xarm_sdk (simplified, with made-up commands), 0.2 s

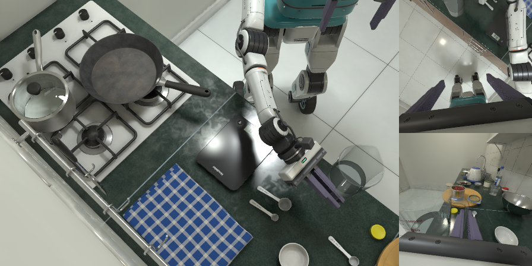R 808 -79 131, 66 65 -38, 69 -72 -4, 10. L 373 -26 326, 0 0 -100, 0 -100 0, 128. Camera 1049 -451 1158, -41 1 -91, 4 100 -1
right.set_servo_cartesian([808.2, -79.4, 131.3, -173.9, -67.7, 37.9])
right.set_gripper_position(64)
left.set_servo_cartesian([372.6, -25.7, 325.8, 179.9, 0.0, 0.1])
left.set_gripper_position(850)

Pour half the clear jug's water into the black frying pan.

right.set_servo_cartesian([806.5, -81.6, 134.7, -172.1, -67.8, 36.3])
right.set_gripper_position(0)
left.set_servo_cartesian([372.1, -25.7, 326.0, 179.9, 0.0, 0.1])
